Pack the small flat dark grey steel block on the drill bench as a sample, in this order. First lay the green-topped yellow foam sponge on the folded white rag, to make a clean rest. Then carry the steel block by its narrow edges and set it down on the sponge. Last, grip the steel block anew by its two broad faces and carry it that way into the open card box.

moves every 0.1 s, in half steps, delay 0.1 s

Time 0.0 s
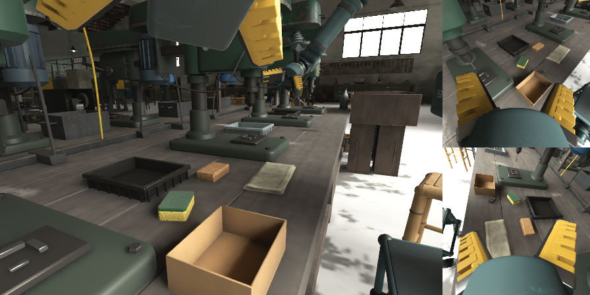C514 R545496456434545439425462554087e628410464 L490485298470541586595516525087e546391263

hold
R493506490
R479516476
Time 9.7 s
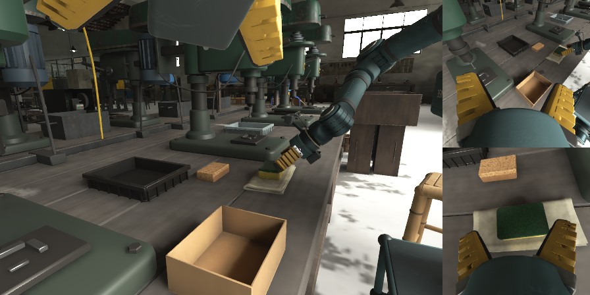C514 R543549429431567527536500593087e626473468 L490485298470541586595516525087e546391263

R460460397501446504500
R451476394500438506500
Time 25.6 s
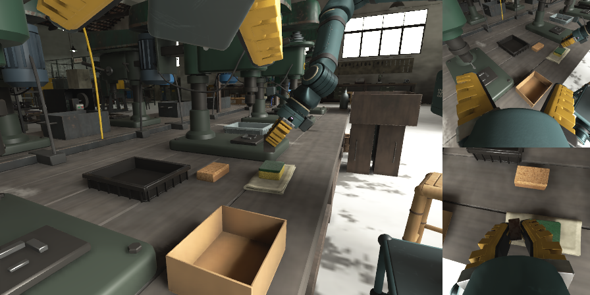C514 R533531419440580510517500599014e596427456 L490485298470541586595516525087e546391262

R457486382500514500500
R457492382500514500500
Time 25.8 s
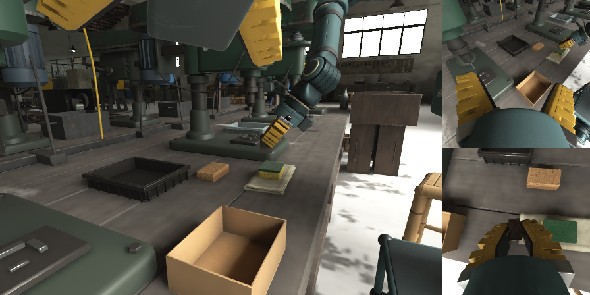C514 R528529407441580513522500598014e588428449 L490485298470541586595516525087e546391262

R457500382500514500500e423522410
R458504384500514500500
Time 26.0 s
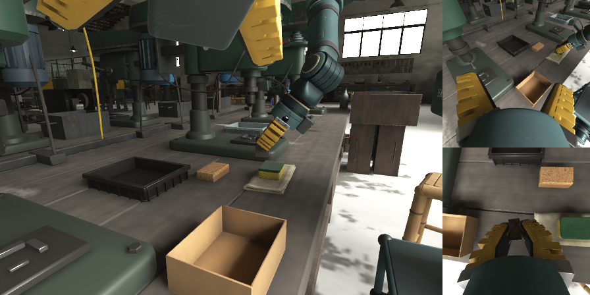C514 R523528392442580517528500596014e575431436 L490485298470541586595516525087e546391263

R457506380500512500500
R455512381500512500500
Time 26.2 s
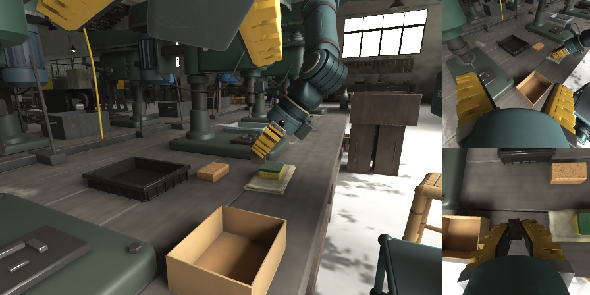C514 R519528382443580519532500595014e572433431 L490485298470541586595516525087e546391263

R457518385500514500500
R458522387500514500500
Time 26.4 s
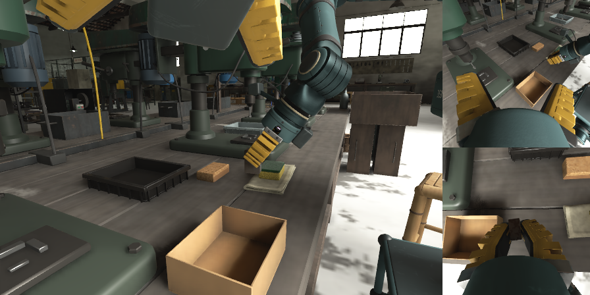C514 R514530369444580521536500593014e565437420 L490485298470541586595516525087e546391263

R460528385500514500500
R462534394501512501500
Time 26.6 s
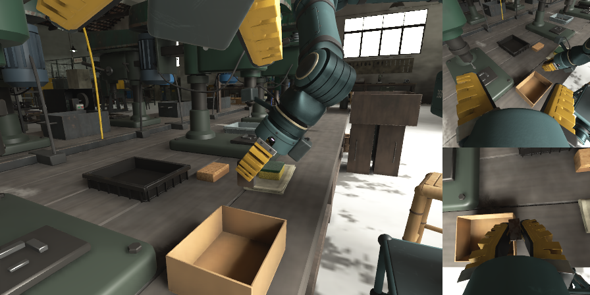C514 R510532357445580525541500591014e561442408 L490485298470541586595516525087e546391263

R469538415500508503500
R479534442499504501500
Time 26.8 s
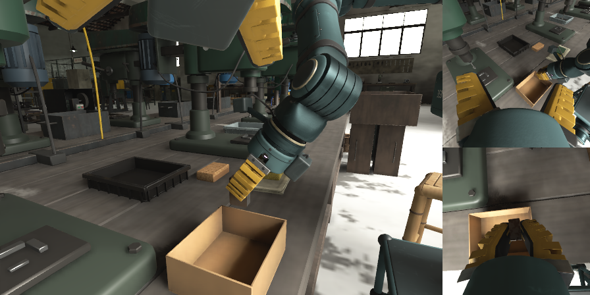C514 R506536346447580528545499589014e558448396 L490485298470541586595516525087e546391263

R486522469
R493512487
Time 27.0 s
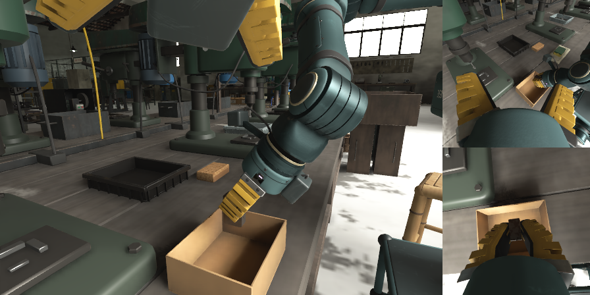C514 R503540339447580529547500588014e557452388 L490485298470541586595516525087e546391263

hold
hold
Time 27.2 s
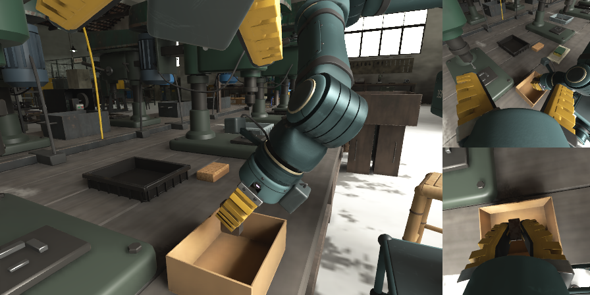C514 R503541337447580528547500588014e557454386 L490485298470541586595516525087e546391263

hold
R500498500
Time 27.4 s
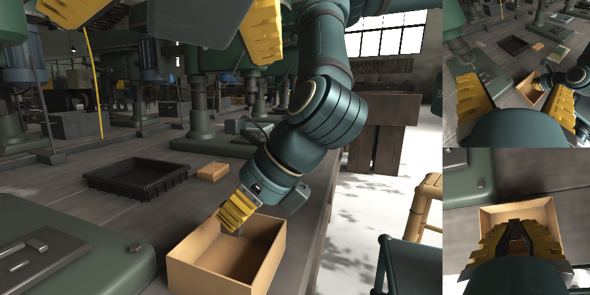C514 R503541337447580528547500588014e557454386 L490485298470541586595516525087e546391263

R500502500
R501522499
R501544499
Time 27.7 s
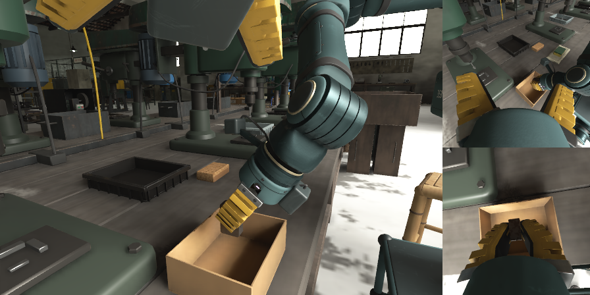C514 R502542337447580528547500588014e557454386 L490485298470541586595516525087e546391263

R501560499
R500560500
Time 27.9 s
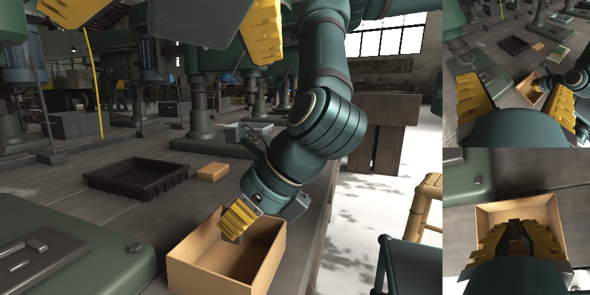C514 R503546337447580528547500588014e558457385 L490485298470541586595516525087e546391263

R501550501
R500532500
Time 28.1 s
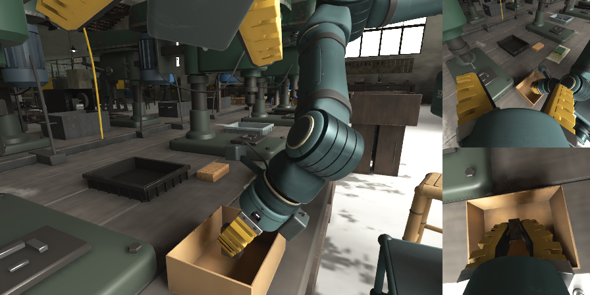C514 R503553337447580528547500588014e558462383 L490485298470541586595516525087e546391263

R500516500
hold
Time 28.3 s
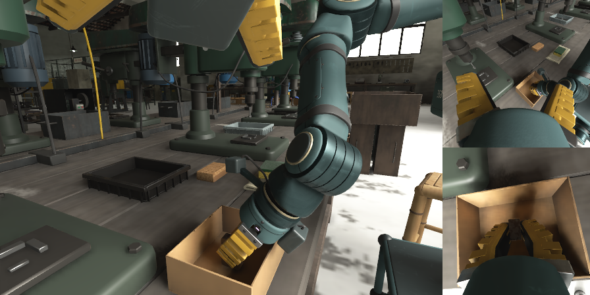C514 R503557337447580528547500588014e559465382 L490485298470541586595516525087e546391263

hold
R500500500500500500504
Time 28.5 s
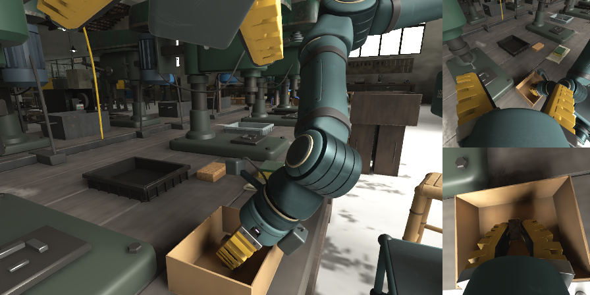C514 R503557337447580528547500588014e559465382 L490485298470541586595516525087e546391263

hold
hold
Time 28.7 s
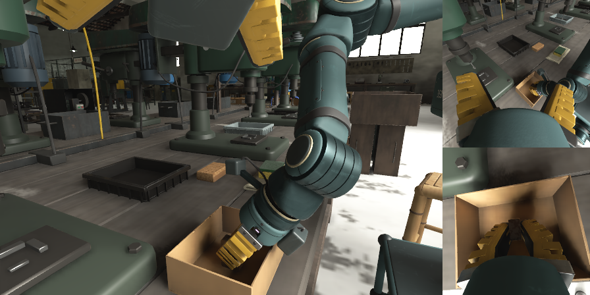C514 R503557337447580528547500588014e559465382 L490485298470541586595516525087e546391263

hold
hold
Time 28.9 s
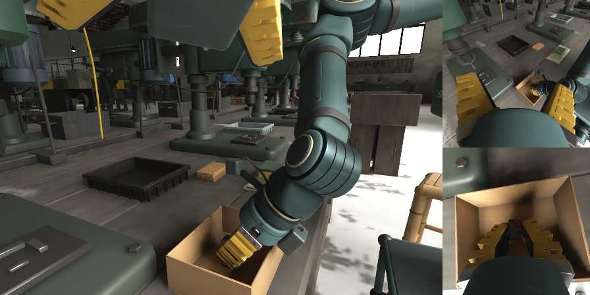C514 R503557337447580528547500588014e559465382 L490485298470541586595516525087e546391263

hold
hold
hold
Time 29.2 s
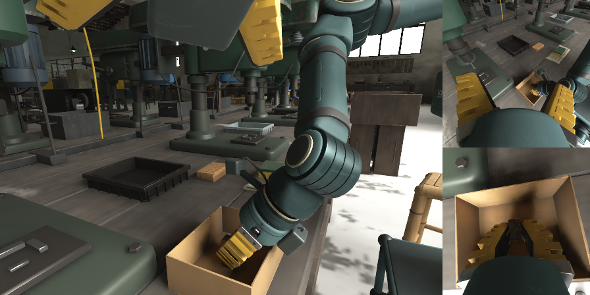C514 R503557337447580528547500588014e559465382 L490485298470541586595516525087e546391263

R500500500500500500532
hold
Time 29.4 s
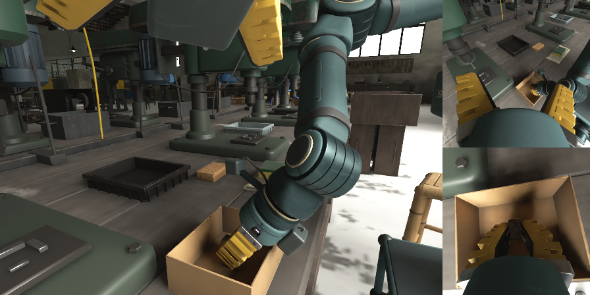C514 R503557337447580528547500588020e559465382 L490485298470541586595516525087e546391263

hold
hold
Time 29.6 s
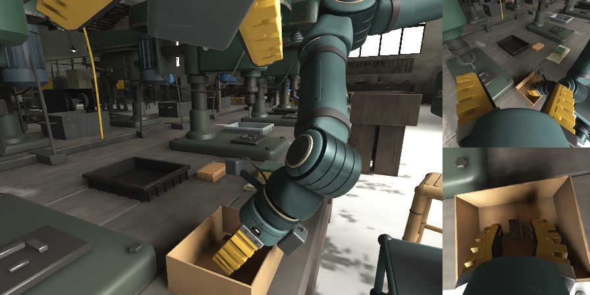C514 R503557337447580528547500588044e559465382 L490485298470541586595516525087e546391263

hold
R500488500
R503468500
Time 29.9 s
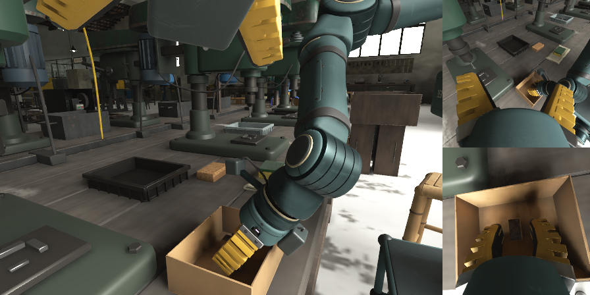C514 R503557337447580528547500588044e559465382 L490485298470541586595516525087e546391263

R504438501
R507410501
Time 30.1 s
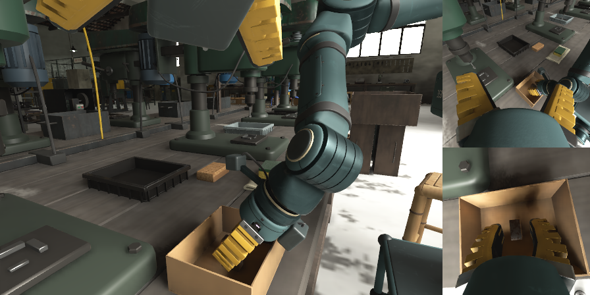C514 R503552337447580528547500588044e558460384 L490485298470541586595516525087e546391263

R516390504503500506500
R528384509508500514500
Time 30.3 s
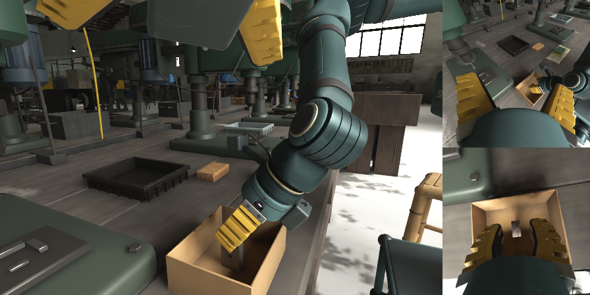C514 R504545337446580528547501588044e557456386 L490485298470541586595516525087e546391263

R542392514513500521500
R555412519514500526500
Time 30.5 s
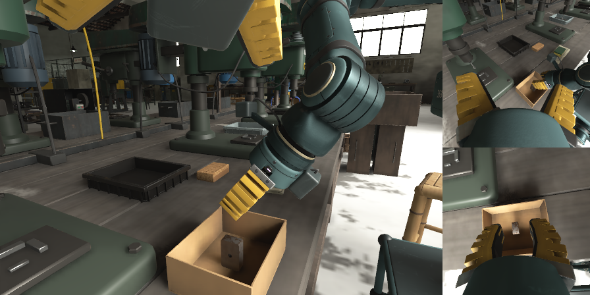C514 R507530339441575531547501588044e557442390 L490485298470541586595516525087e546391263

R556434520514502523500
R549460516511502517500
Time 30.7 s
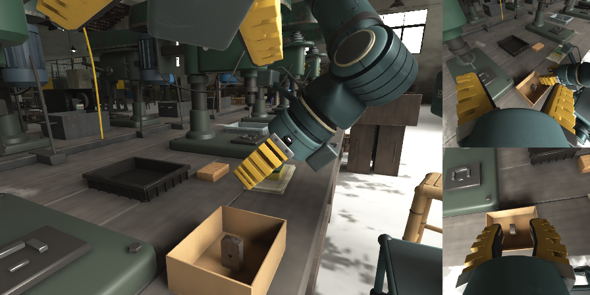C514 R514521341434567534546501589044e558436391 L490485298470541586595516525087e546391263

R532482510507500510500
R513496504503500506500
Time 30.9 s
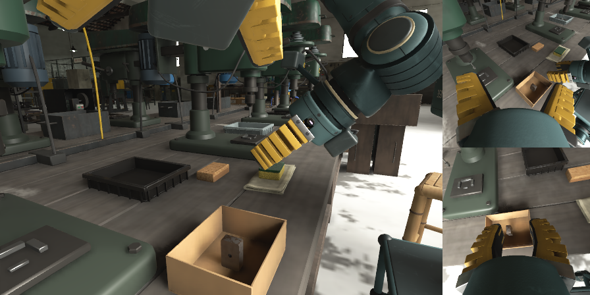C514 R518518342432564536547500588044e558435391 L490485298470541586595516525087e546391263

hold
hold
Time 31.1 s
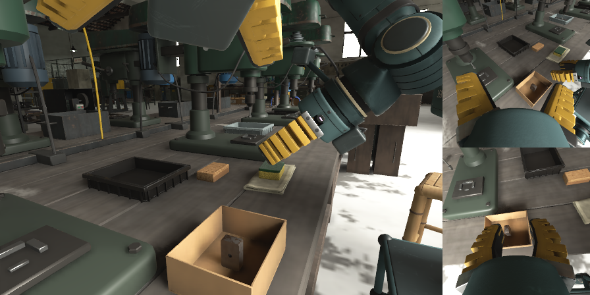C514 R519517343430561537547501588044e558434390 L490485298470541586595516525087e546391263

hold
hold
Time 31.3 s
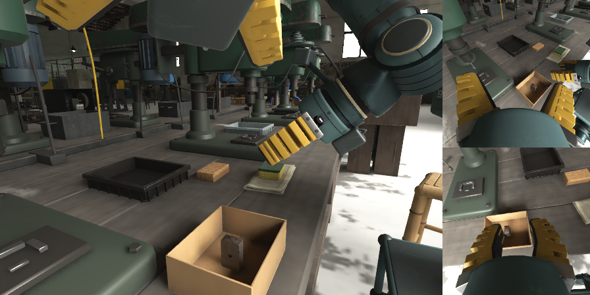C514 R519517343430561537547500588044e558434390 L490485298470541586595516525087e546391263

hold
hold
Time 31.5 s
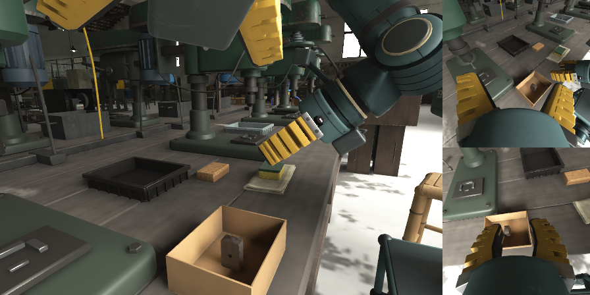C514 R519517343430561537547500588044e558434390 L490485298470541586595516525087e546391263

hold
hold
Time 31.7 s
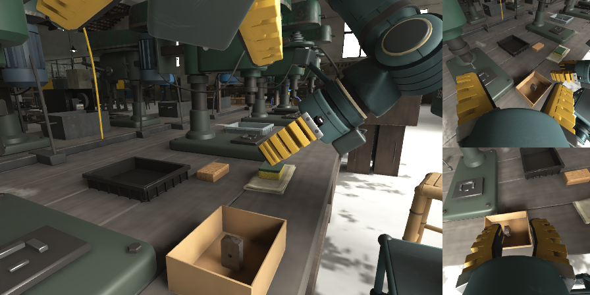C514 R519517343430561537547500588044e558435390 L490485298470541586595516525087e546391263

hold
hold
